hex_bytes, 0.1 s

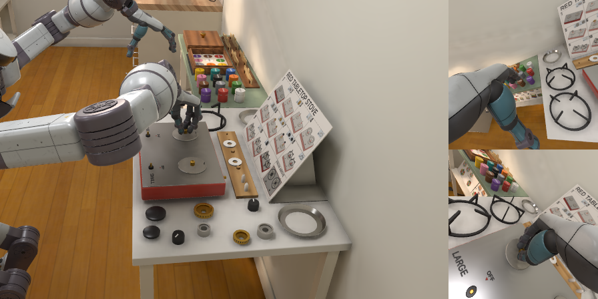R -79 751 1309, 0 100 0, 75 0 66, 6, tips 21 46 154, 34 71 155, 9 73 155. L -229 599 1595, 1 100 0, -86 1 -50, 119, tips 22 29 142, 30 -145 144, 6 -145 145. Base. Camera 843, 4 53 84, 100 -8 0

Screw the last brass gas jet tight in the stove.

8088037FF7FA7FBA0AFFF7FF8207FA7FF7F28007FD7EA7F9800800800800800800000800800800800800800800800800800800800
